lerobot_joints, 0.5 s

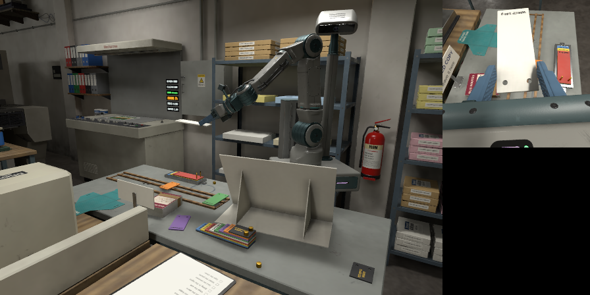R joints 71 -1 -1 132 -90 35 -63, 82 -476 363, -35 -77 -54, -91 41 0, 57. Torso joints 614. Base. Camera 1346 -495 539, -97 7 -23, 7 100 1
{"j1.pos": 70.7, "j2.pos": -0.9, "j3.pos": -1.0, "j4.pos": 132.0, "j5.pos": -90.5, "j6.pos": 35.0, "j7.pos": -63.3, "grip.pos": 52, "t1.pos": 613.9, "forward.pos": 0.0, "left.pos": 0.0, "turn_left.pos": 0.0}

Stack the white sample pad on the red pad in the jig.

{"j1.pos": 83.8, "j2.pos": 13.5, "j3.pos": -2.9, "j4.pos": 132.6, "j5.pos": -114.6, "j6.pos": 32.1, "j7.pos": -37.9, "grip.pos": 41, "t1.pos": 614.3, "forward.pos": -0.3, "left.pos": 0.0, "turn_left.pos": 0.0}
